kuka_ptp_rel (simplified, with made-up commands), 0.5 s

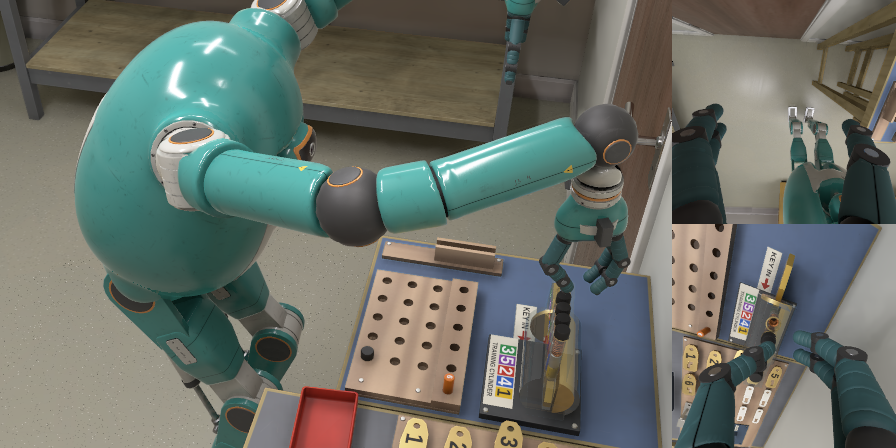R joints 123 62 -79 58 102 -102 1, 625 -296 167, 6 2 -100, 92 39 7, 19, tips 0 -18 145, 12 18 146, -12 18 146. L joints 129 72 -75 91 -67 106 -38, 495 223 203, 0 0 -100, 0 -100 0, 126, tips 0 75 145, 12 -74 147, -12 -74 147. Torso joints 416. Base. Camera 492 -1180 974, -17 74 -65, 98 22 0

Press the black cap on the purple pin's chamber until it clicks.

R: PTP_REL {A1 -0.55, A2 0.09, A3 0.09, A4 0.62, A5 -0.08, A6 0.52, A7 0.36}
R: GRIP(21.0)
R: SET_thumb({thumb_x 0.0, thumb_y -1.7, thumb_z 0.7})
